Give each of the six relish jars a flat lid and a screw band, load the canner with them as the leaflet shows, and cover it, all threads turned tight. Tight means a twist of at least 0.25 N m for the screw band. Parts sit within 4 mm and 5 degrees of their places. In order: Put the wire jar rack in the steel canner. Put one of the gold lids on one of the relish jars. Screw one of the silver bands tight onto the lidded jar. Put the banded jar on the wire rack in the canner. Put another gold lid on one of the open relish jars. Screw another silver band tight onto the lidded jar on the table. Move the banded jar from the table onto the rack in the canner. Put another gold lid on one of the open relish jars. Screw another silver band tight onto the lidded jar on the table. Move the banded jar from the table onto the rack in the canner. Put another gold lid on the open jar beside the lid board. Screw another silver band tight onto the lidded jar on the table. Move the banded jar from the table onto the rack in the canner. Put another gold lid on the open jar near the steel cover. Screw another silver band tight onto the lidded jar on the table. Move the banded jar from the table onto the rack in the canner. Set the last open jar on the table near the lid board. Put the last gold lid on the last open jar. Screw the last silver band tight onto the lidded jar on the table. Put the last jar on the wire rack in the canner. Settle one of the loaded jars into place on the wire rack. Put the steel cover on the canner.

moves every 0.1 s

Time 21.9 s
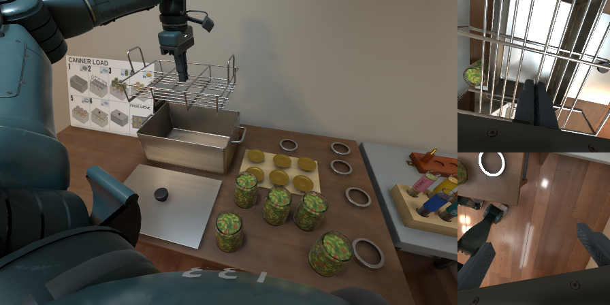C543 R615575268500600500599500517110e630538196 L466565394500600500477500403003e425519332 E533543

L502528498
L501535500
L500540500
L500543500
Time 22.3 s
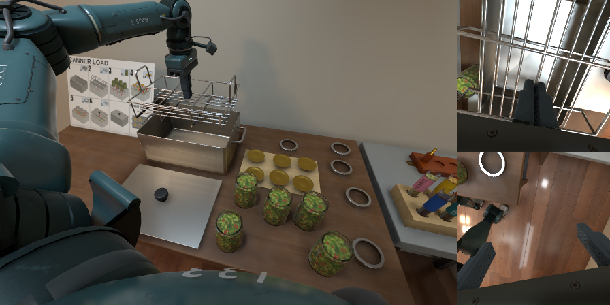C543 R615574268500600500599500517110e630538196 L467580394500600500477500403003e423525333 E533543

L500544499
L500544500
L500544500
L500544500
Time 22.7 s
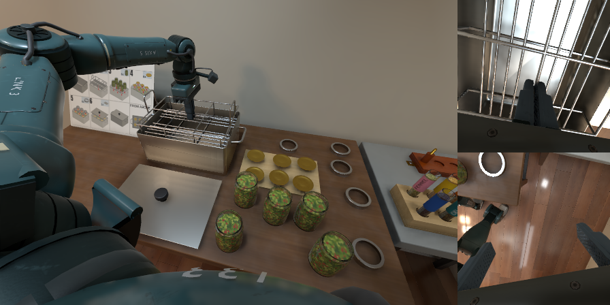C543 R615574268500600500599500517110e630538196 L467600394500600499477499403003e423532335 E533543

L500544500
L500542500
L500536500
L500527500
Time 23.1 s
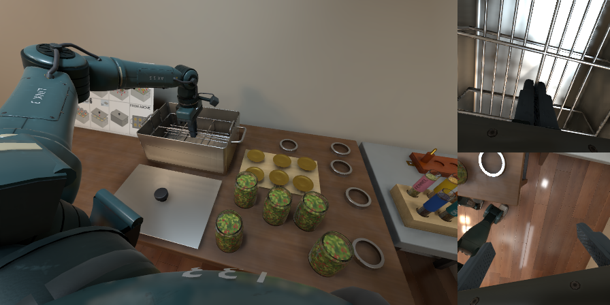C543 R615574268500600500599500517110e630538196 L467618394500600499477499403003e426538337 E533543

L501516499
L501507499
L500502500
hold
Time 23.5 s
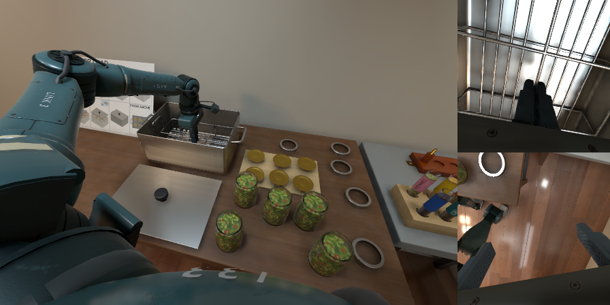C543 R615574268500600500599500517110e630538196 L467624393500600500477500403003e427540337 E533543

hold
hold
L499497500
L499496501
L499497501
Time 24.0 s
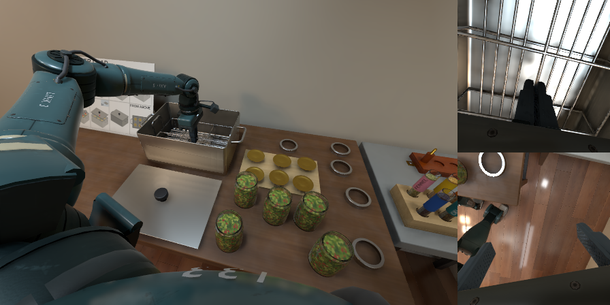C543 R615574268500600500599500517110e630538196 L467623394500600500477500403003e427540337 E533543

L499499501
L499500500
hold
hold
L500500500500501500540
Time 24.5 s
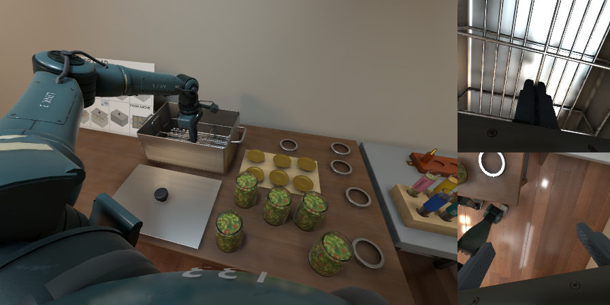C543 R615574268500600500599500517110e630538196 L467623394500600500477500403003e427540337 E533543

L500500500500501500540
L500500500500500500539
hold
hold
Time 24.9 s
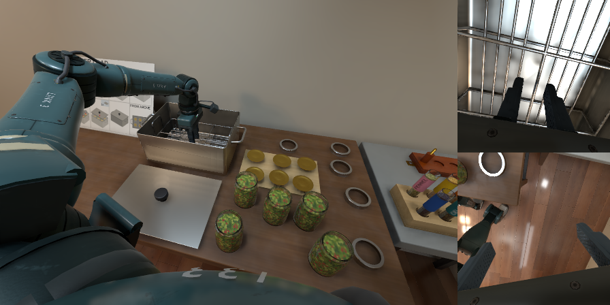C543 R615575268500600500599500517110e630538196 L467623394500600500476500403033e427540337 E533543

hold
hold
hold
L500499500
L500493499
